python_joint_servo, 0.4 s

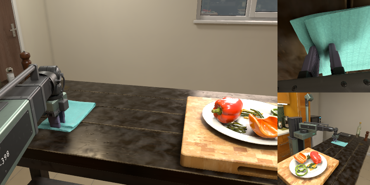R joints -18 83 70 -1 -88 -73, 582 168 15, 3 0 -100, 100 2 3, 22. Torso joints 668. Base. Camera -111 -317 453, 90 22 -38, 24 -97 -1
arm.servo_j([-0.309, 0.083, 0.070, -0.010, -1.543, -1.278])
arm.gripper.move(0.022)
torso.move(0.668)
base.move(0.000, 0.000, 0.000)

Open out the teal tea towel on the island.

arm.gripper.move(0.013)
